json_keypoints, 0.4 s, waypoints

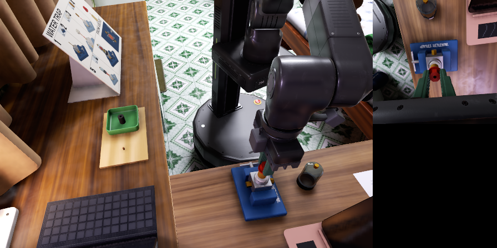R 553 -402 881, 0 0 -100, 94 -34 0, 18. Camera 730 -655 1335, -61 26 -75, 45 89 -6
{"arm": {"points": [553.2, -401.9, 1001.0, 534.9, -395.1, 881.1, 571.1, -408.1, 881.0]}}

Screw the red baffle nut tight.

{"arm": {"points": [552.8, -403.2, 1001.4, 546.9, -389.6, 881.5, 558.6, -415.7, 881.4]}}
